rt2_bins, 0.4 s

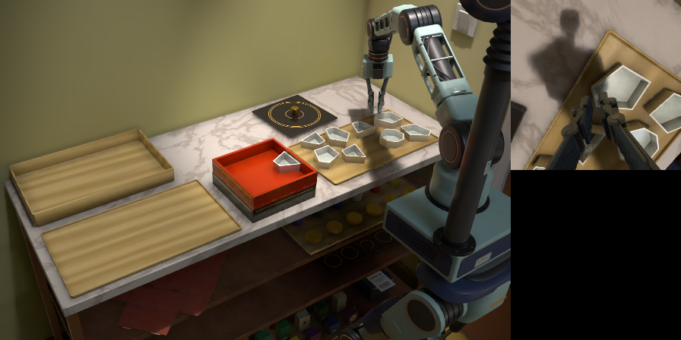R 606 -286 888, -6 -7 -100, -66 -75 9, 13. Base. Camera -617 995 1830, 69 -44 -58, -54 -84 1

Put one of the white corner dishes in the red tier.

0 128 128 108 128 128 128 231 128 128 128
